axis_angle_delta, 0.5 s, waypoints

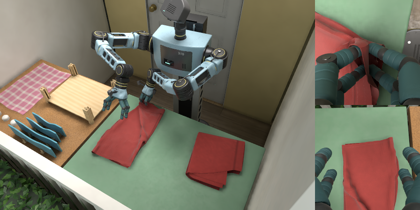R 570 -147 291, 59 -5 -81, -9 -100 0, 99, tips 19 -58 131, 19 58 131, -19 58 131, -19 -58 131. L 251 -172 39, 34 -22 -91, -94 0 -35, 0, tips 19 7 128, 19 -7 129, -19 -6 129, -19 7 129. Base. Camera 1226 479 1282, -59 -33 -74, -44 90 -6

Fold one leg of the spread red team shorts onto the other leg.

right position: 0.0 0.0 0.0; gripper: 10.0; thumb: 0.0 0.1 0.0; index: 0.0 0.1 0.0; middle: 0.0 0.0 0.0; ring: 0.0 -0.1 0.0
left position: 3.6 0.5 0.0; rotation: 0.06 0.09 0.99 1.6; thumb: -0.1 -1.7 -0.9; index: 0.0 2.8 -1.9; middle: 0.0 2.7 -1.9; ring: 0.0 -2.8 -1.9
base: -2.7 0.2 -1.2
